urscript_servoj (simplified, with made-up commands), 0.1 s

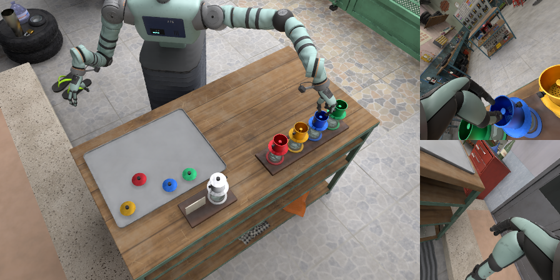R joints 14 22 21 137 64 -132 66, 425 -367 794, 0 0 -100, 94 -33 0, 81, tips 13 -10 103, 18 89 104, 3 90 105. L joints 56 102 -49 65 98 -70 68, 498 719 928, 0 0 -100, -52 -85 0, 8, tips 13 -25 104, 13 -54 106, 6 -38 58. Torso joints 148. Base. Camera 1401 357 1961, -57 -6 -82, -12 99 0
right: servoj([0.2494, 0.3809, 0.3708, 2.3845, 1.1190, -2.3029, 1.1499])
right: rq_move(0)
right: set_thumb([0.013, -0.010, 0.103])
right: set_index([0.018, 0.089, 0.104])
right: set_middle([0.003, 0.090, 0.105])
left: servoj([0.9746, 1.7807, -0.8608, 1.1376, 1.7163, -1.2264, 1.1811])
left: rq_move(229)
left: set_thumb([0.013, -0.025, 0.104])
left: set_index([0.013, -0.054, 0.106])
left: set_middle([0.006, -0.038, 0.058])
set_torso([0.148])
set_base([0.000, 0.000, 0.0000])

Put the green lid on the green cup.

left: servoj([0.9784, 1.7817, -0.8582, 1.1367, 1.7176, -1.2328, 1.1804])
left: set_index([0.013, -0.053, 0.106])
left: set_middle([0.006, -0.038, 0.060])
set_base([0.000, 0.000, 0.0001])
